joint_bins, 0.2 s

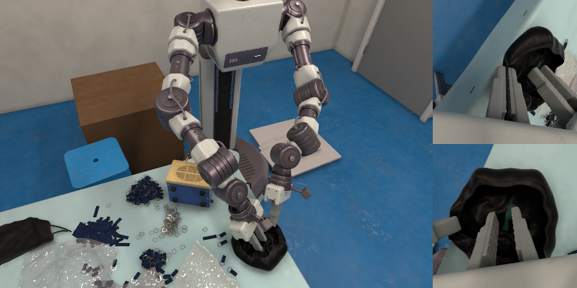R joints 76 30 -81 50 -54 1 -113, 728 -221 13, 40 32 -86, 62 -78 0, 22. L joints 61 -8 -58 49 -42 -43 -46, 687 -159 9, 51 -34 -79, 37 -74 56, 2. Torso joints 604. Camera 1033 -506 818, -65 28 -71, 38 93 2

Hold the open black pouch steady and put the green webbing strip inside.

132 136 131 142 121 124 134 54 128 128 128 128 128 128 128 0 128
